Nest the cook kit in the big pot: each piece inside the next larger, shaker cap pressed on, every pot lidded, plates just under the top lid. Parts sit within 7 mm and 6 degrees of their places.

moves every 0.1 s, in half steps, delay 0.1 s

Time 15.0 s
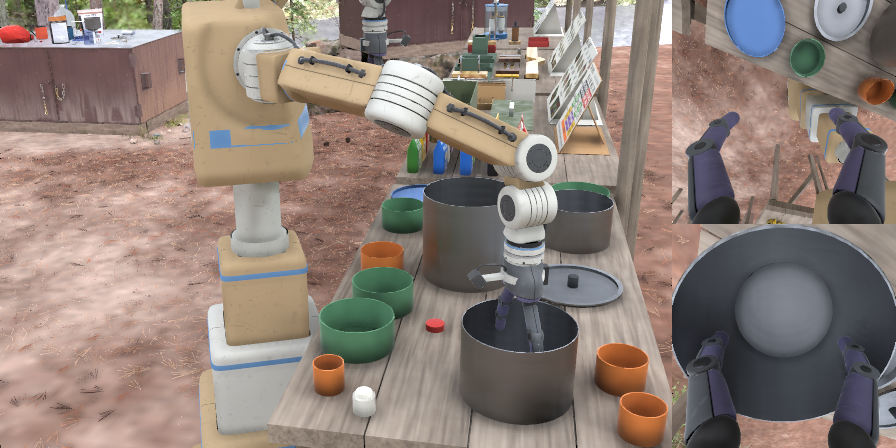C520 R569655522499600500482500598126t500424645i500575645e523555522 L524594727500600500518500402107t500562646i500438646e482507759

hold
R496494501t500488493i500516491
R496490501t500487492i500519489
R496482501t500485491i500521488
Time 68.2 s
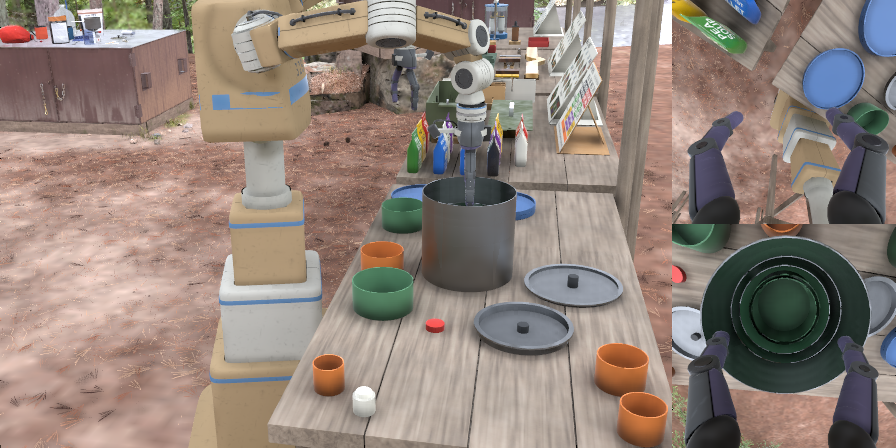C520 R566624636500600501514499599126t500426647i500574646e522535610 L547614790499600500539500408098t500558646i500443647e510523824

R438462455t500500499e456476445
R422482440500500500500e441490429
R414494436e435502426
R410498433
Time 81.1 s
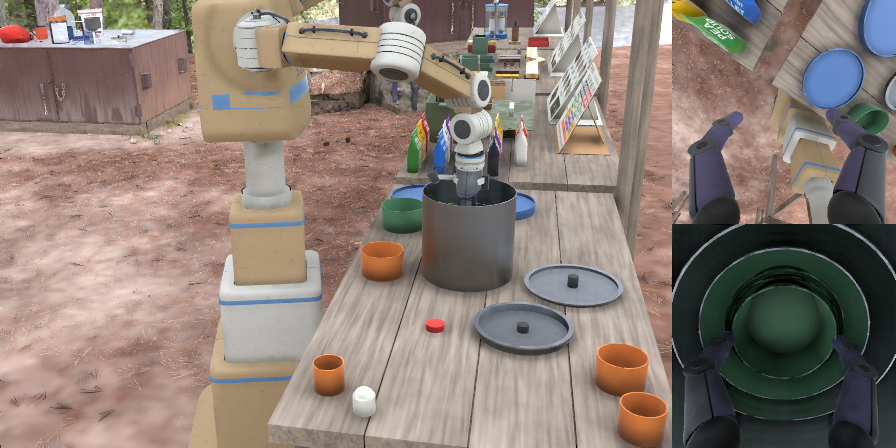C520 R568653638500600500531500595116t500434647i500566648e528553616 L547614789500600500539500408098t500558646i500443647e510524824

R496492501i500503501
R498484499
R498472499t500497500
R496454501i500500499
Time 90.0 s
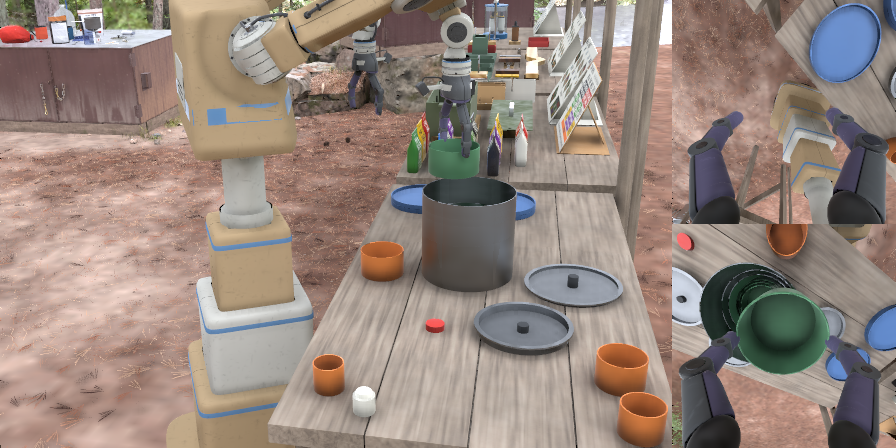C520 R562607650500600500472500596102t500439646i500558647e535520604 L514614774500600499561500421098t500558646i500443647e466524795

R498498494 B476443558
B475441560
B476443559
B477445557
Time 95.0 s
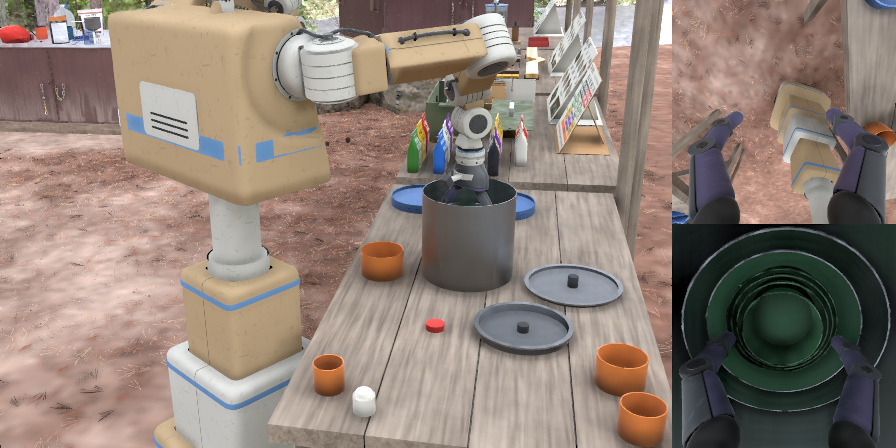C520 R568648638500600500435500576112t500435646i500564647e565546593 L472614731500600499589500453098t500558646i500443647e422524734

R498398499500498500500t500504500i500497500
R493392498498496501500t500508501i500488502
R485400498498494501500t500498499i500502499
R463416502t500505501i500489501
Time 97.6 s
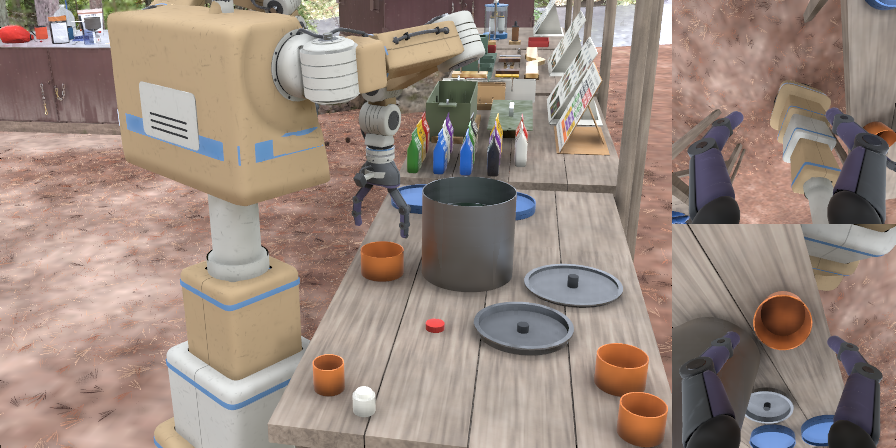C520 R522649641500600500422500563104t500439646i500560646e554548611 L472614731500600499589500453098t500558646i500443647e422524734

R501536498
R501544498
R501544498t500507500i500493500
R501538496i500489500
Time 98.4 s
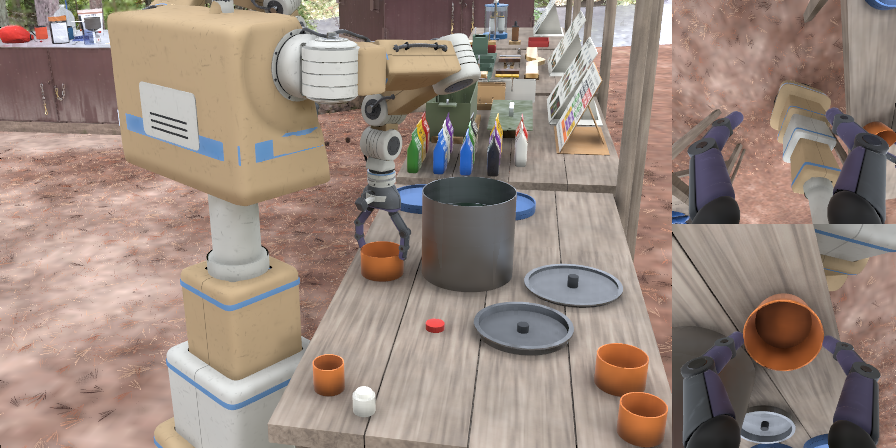C520 R522662641500600500422500563090t500445646i500552646e553559612 L472614731500600499589500453098t500558646i500443647e422524734

R499498496500500500500t500520500i500467497
R499494496t500530498i500458492
R499486496t500526499i500465494
R499466498t500522499i500469496
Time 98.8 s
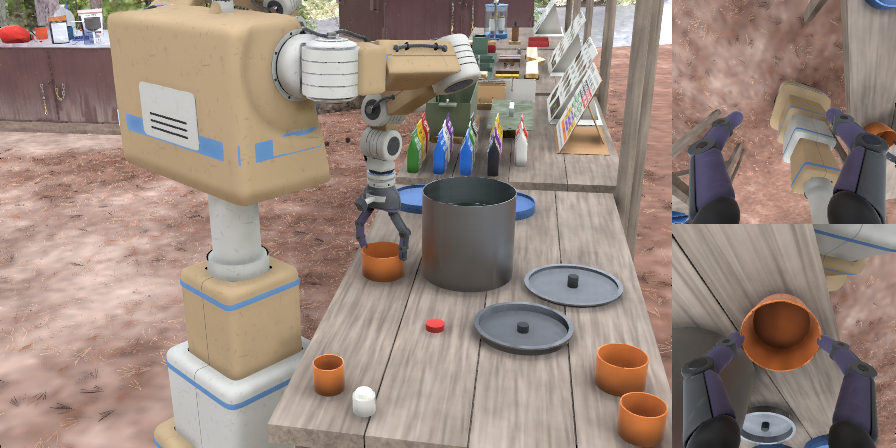C520 R522662641500600500423500563085t500445646i500548647e553558612 L472614731500600499589500453098t500558646i500443647e422524734

R499448498t500518500i500475498e504458499
R499424498t500513500i500481499e507438494
R499406496t500510500i500486499e507432488
R499398496t500508500i500488499e504426484
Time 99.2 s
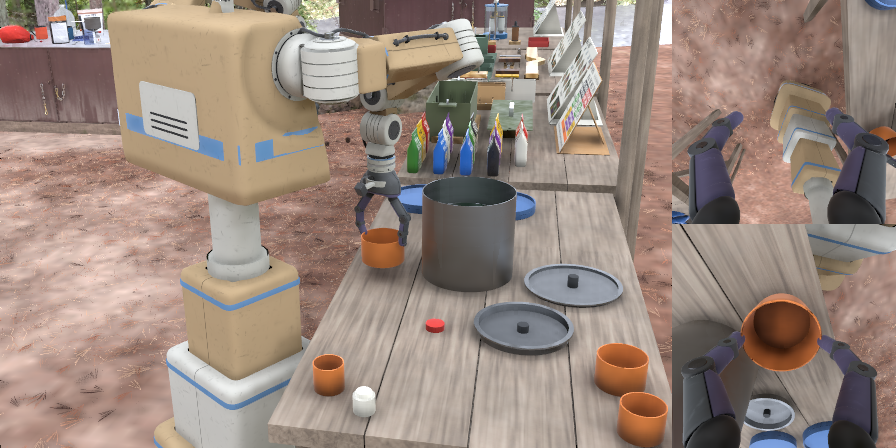C520 R522651641500600500423500563086t500445646i500548647e554550612 L472614731500600499589500453098t500558646i500443647e422524734

R499396498t500507501i500490500
R499396498t500506501i500491500
R501396498i500492500
R509402495t500506500
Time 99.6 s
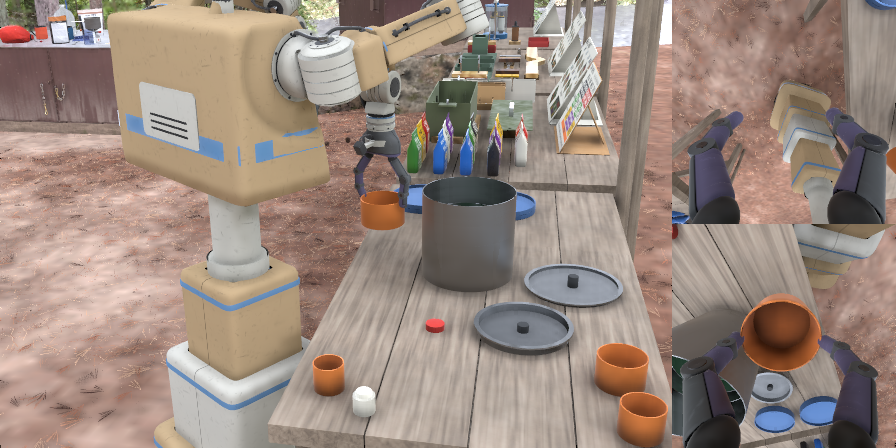C520 R522629641500600500423500564087t500444646i500549647e554534607 L472614731500600499589500453098t500558646i500443647e422524734

R519410495500498500500t500508500i500490500
R540432495t500509500i500488500
R561454494i500487500e509472458
R581476493e516486458
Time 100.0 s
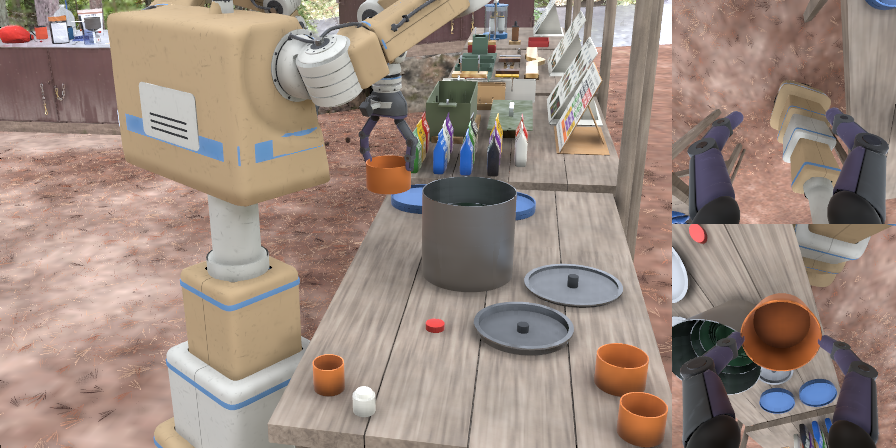C520 R527611641500600501422500563087t500445646i500549647e555522599 L472614731500600499589500453098t500558646i500443647e422524734

R595490491e514490461
R603496491e510490466
R603496491e508496475
R597496490e508504483
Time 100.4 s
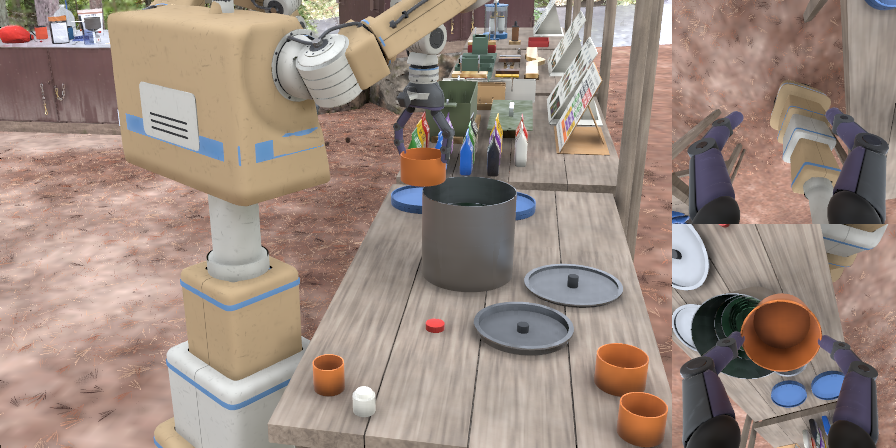C520 R549608640499600500422500563087t500445646i500549647e558519588 L472614731500600500589500453098t500558646i500443647e422524734

R587496491e506506492
R569496494
R548496495
R524498496
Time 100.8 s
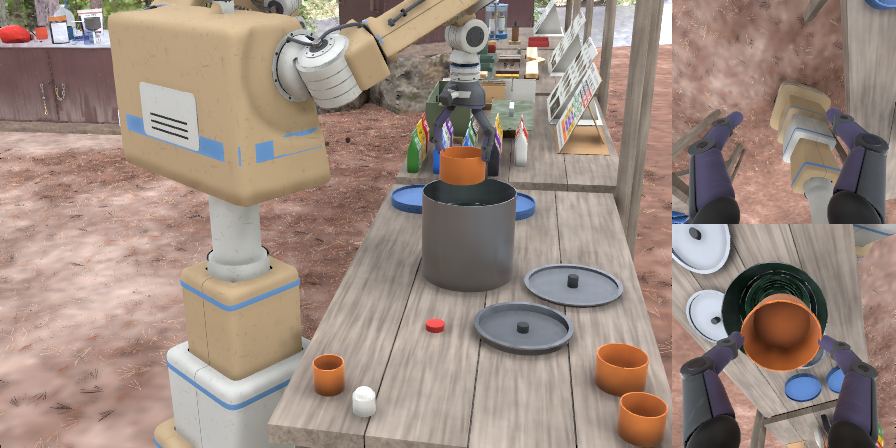C520 R567608638499600500422499563087t500445646i500549647e560520587 L472614730500600500589500453098t500558646i500443647e422524734

hold
hold
hold
R494520500
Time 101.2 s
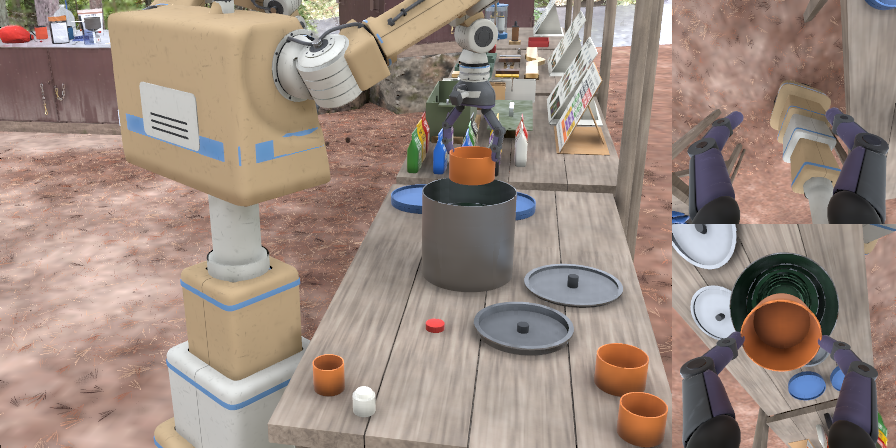C520 R569608638500600500422500563087t500445646i500549647e560520587 L472614730500600500589500453098t500558646i500443647e422524734

R492548500
R494574500
R496590499
R497592497
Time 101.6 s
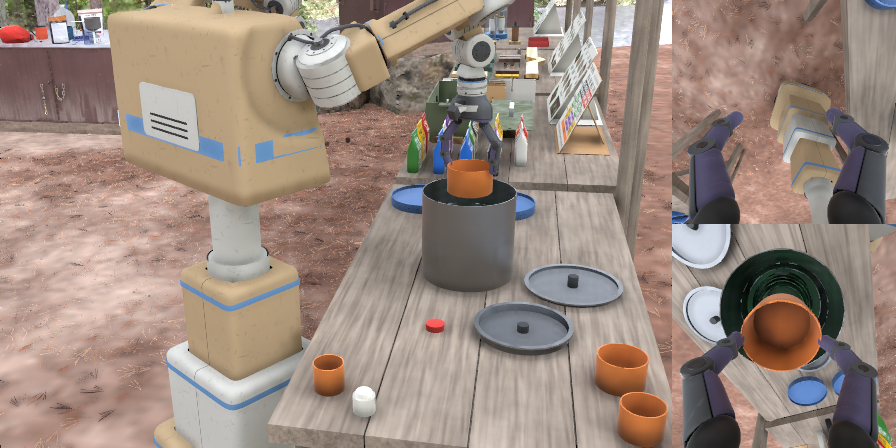C520 R568620639500600500422500563087t500445646i500549647e562529590 L472614730500600500589500453098t500558646i500443647e422524734

R497586497
R498572499
R498552499
R499540496
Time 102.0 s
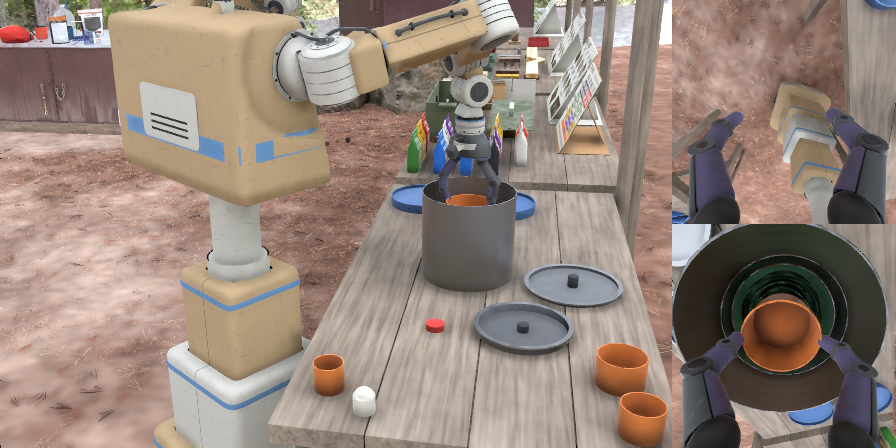C520 R568638639500600500422500563087t500445646i500549647e564539592 L472614730500600500589500453098t500558646i500443647e422524734

R499534496
R499538498
R498546499
R498542499
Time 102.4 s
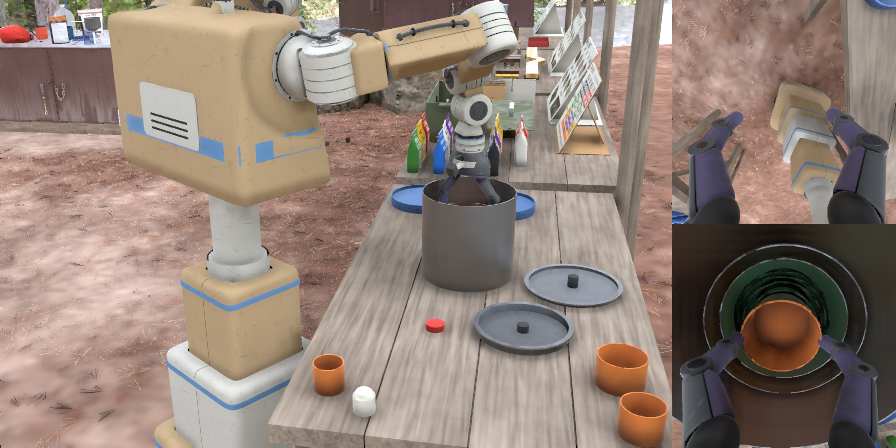C520 R568647639500600500422500563087t500445646i500549647e564546594 L472614730500600500589500453098t500558646i500443647e422524734

R497532497
R498516499
hold
hold
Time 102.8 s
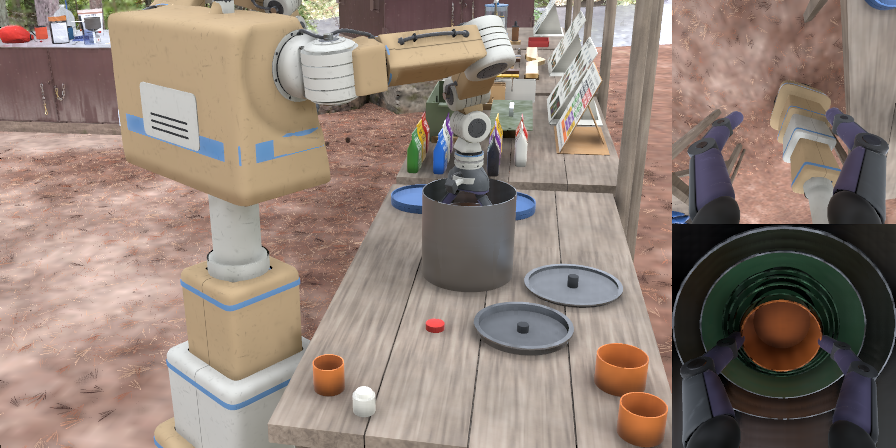C520 R568653639500600500422500563087t500445646i500549647e564549595 L472614730500600500589500453098t500558646i500443647e422524734

hold
R499496498500502500500t500504500i500494500
Rt500499500i500500501
Rt500498500i500502500
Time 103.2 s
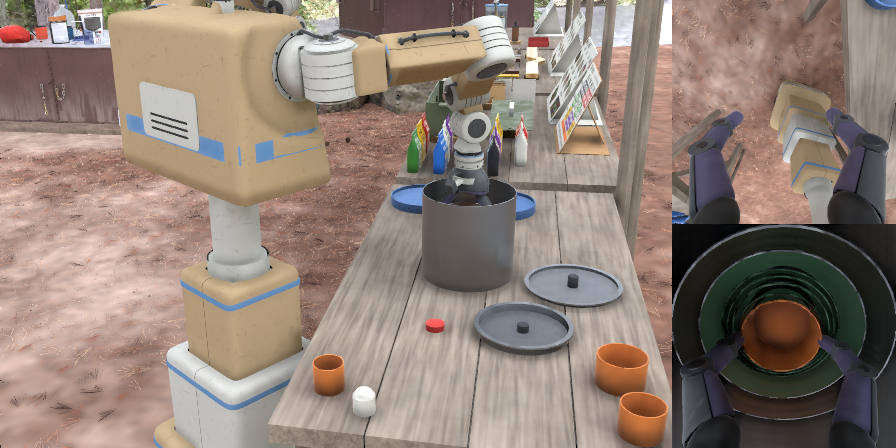C520 R568653639500600500423500563087t500445646i500549647e564549595 L472614730500600500589500453098t500558646i500443647e422524734

Rt500496500i500504500
Rt500495500i500508500
Rt500497500
Rt500501500i500504500
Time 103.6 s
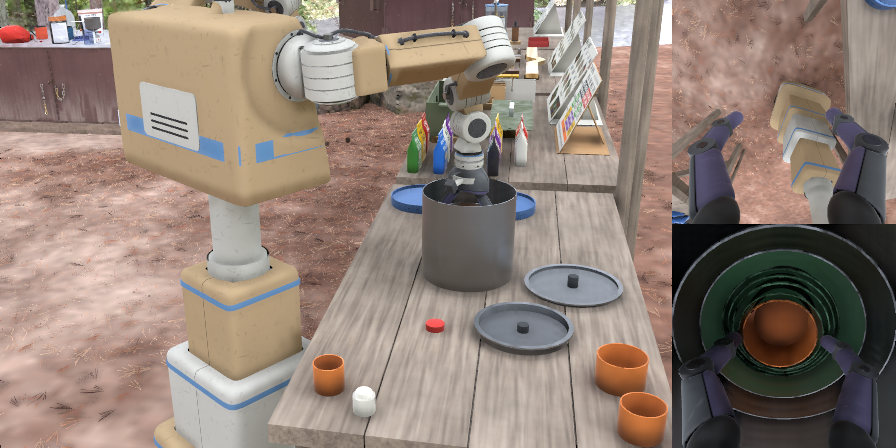C520 R568653639500600500423500563099t500440646i500555647e564549595 L472614730500600500589500453098t500558646i500443647e422524734

R499492496
R499470496
R498446499t500505500i500496499
R498418499t500509501i500491501
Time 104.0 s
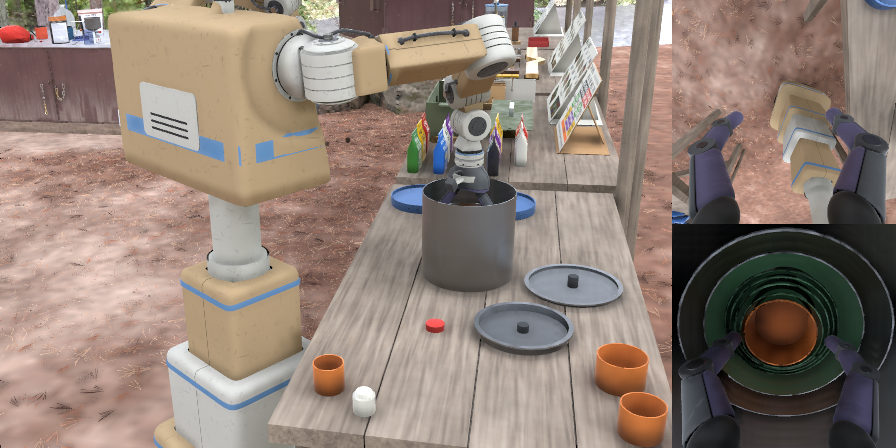C520 R568649639500600500423500563099t500441646i500557647e565545593 L472614730500600500589500453098t500558646i500443647e422524734

R499400496t500504500i500497500
R500396494t500508501i500488501
R503402487t500498500i500502500
R510424468t500503500i500492500
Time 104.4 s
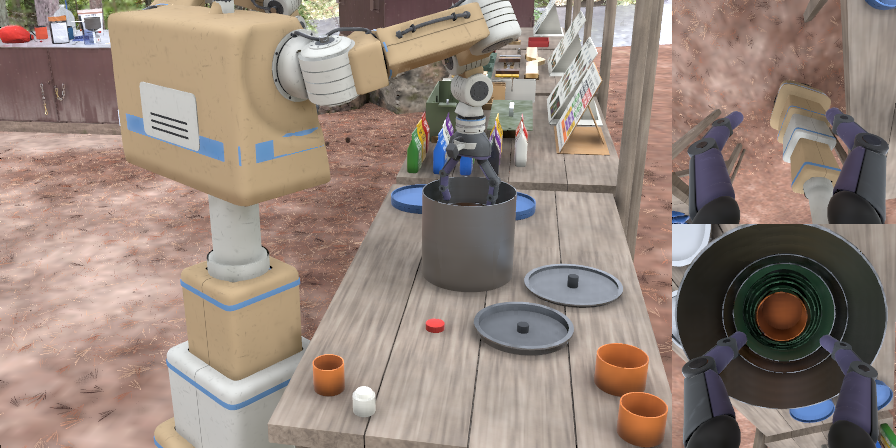C520 R568631638500600500423500564085t500448646i500550647e564536589 L472614730500600499589500453098t500558646i500443647e422524734

R519446447t500496499i500506499
R529470422
R535488408e510492423
R537496399t500499500e508496415
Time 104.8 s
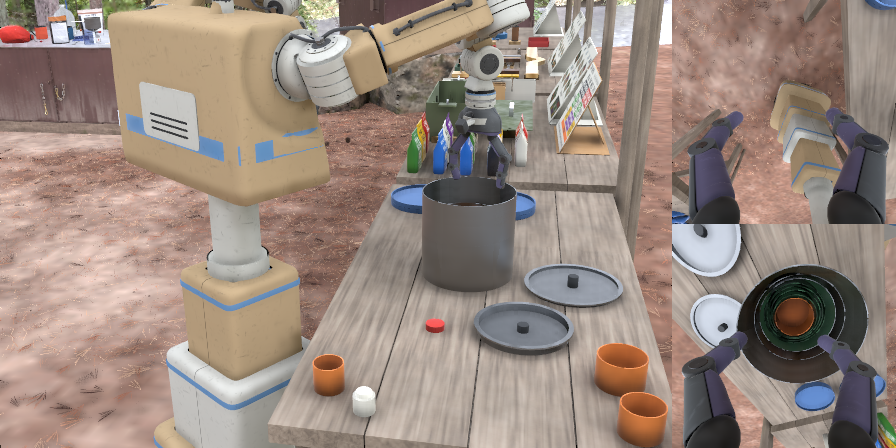C520 R573619625500600500423500564088t500447646i500552647e566528573 L472614731500600499589500453098t500558646i500443647e422524734

R536498397e504504416
R537500399e500508417
R537504399
R536510401
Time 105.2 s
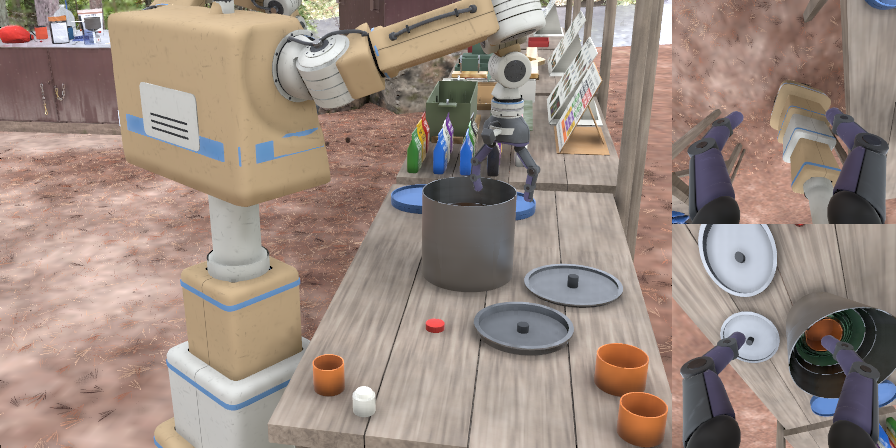C520 R581619606500600501423499564090t500446646i500553647e567529557 L472614730500600499589500453098t500558646i500443647e422524734

R536518403
R535526406
R535532406
R535536406
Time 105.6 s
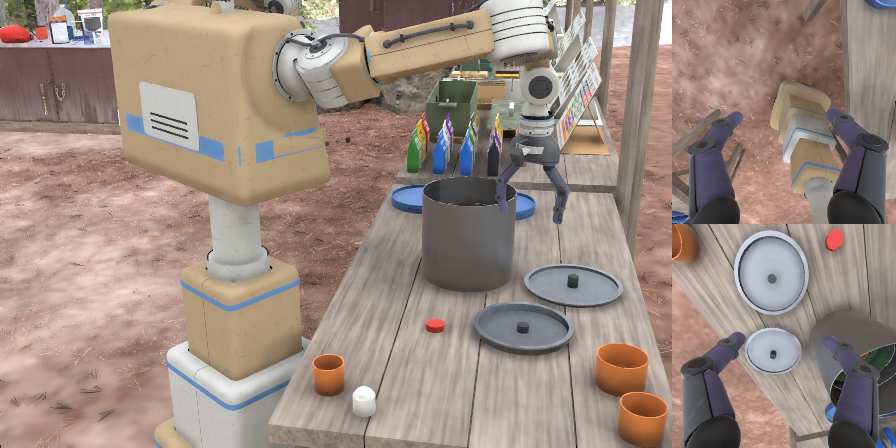C520 R590625583499600500423499563090t500446646i500553647e564537538 L472614730500600500589500453098t500558646i500443647e422524734

R535538406e488544454
R535538408e487544460
R535538406e487536466
R533536408e492532477
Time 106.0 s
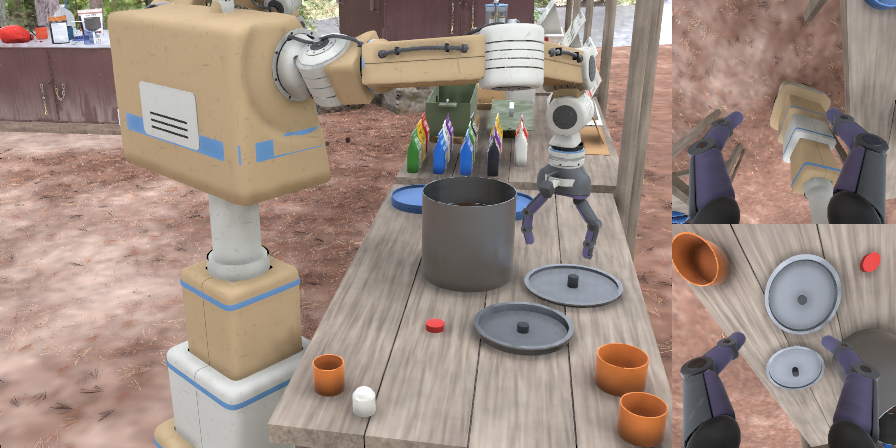C520 R598634562499600500423499564090t500446646i500553647e561545528 L472614730500600500589500453098t500558646i500443647e422524734

R533536406
R533536406
R536536410
R533534414e510526516
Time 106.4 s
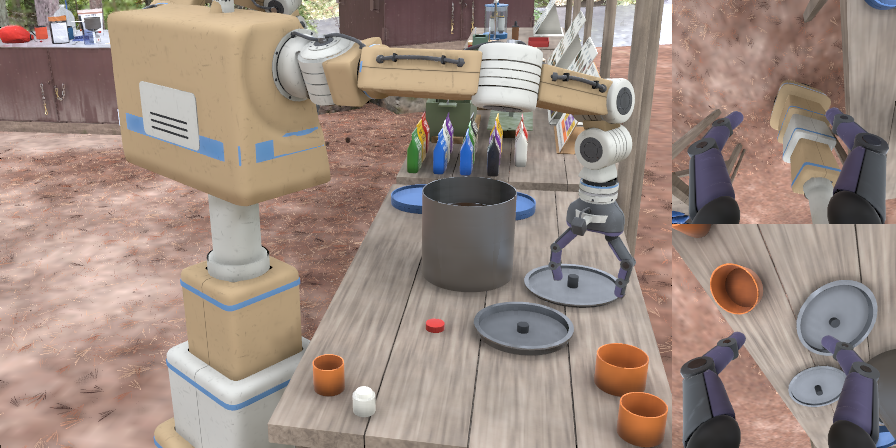C520 R605642542499600500423499564090t500446646i500553647e560550527 L472614730500600500589500453098t500558646i500443647e422524734

R530530419e513534524
R522524436e514530529
R515516457
R506508478
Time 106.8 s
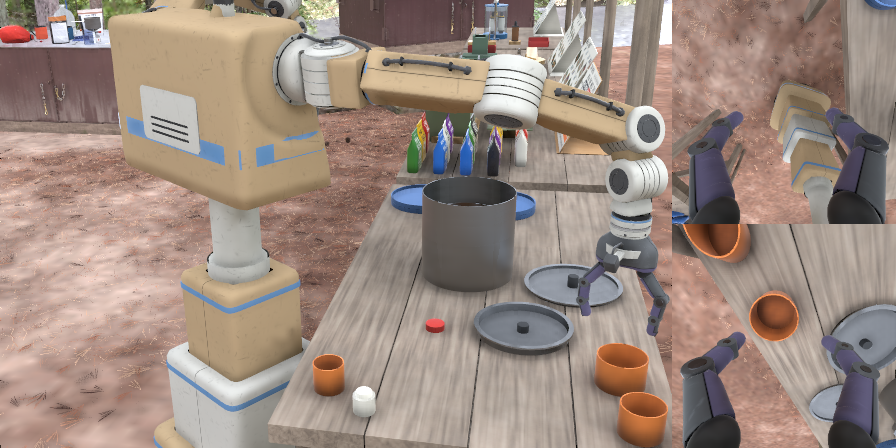C520 R611648528499600500423499563090t500446646i500553647e562555530 L472614730500600500589500453098t500558646i500443647e421524734

hold
hold
hold
hold
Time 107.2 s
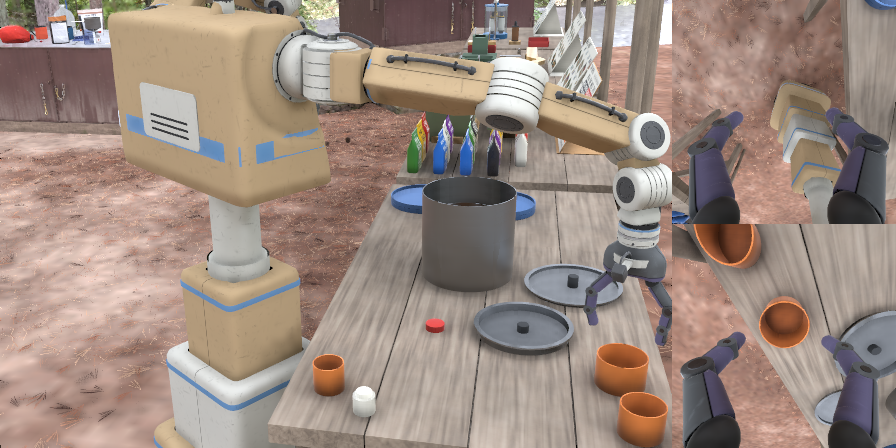C520 R613650525499600500423500563090t500446646i500553647e563557532 L472614730500600500589500453098t500558646i500443647e422524734

hold
R495494503
hold
hold
hold
